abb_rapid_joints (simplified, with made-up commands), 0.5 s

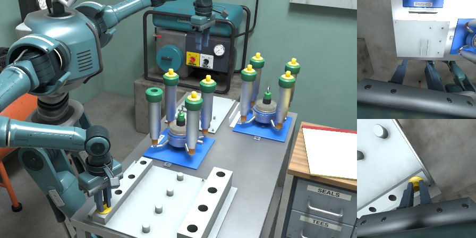R joints 103 96 -119 118 -99 77 -124, 313 -442 44, 0 0 -100, -54 -84 0, 14. L joints 112 50 -94 92 105 -101 19, 479 271 272, 1 -1 -100, -40 -92 0, 42. Torso joints 448. Base. Camera 650 -1209 783, -15 86 -49, 98 18 2
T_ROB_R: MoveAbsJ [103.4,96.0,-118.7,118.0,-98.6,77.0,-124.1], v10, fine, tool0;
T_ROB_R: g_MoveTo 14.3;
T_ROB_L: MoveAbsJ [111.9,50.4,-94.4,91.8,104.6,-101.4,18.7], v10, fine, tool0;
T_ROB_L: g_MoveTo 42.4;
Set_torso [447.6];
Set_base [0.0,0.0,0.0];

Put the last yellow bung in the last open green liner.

T_ROB_R: MoveAbsJ [106.0,97.6,-112.2,120.1,-94.9,85.6,-124.4], v100, fine, tool0;
T_ROB_R: g_MoveTo 0.3;
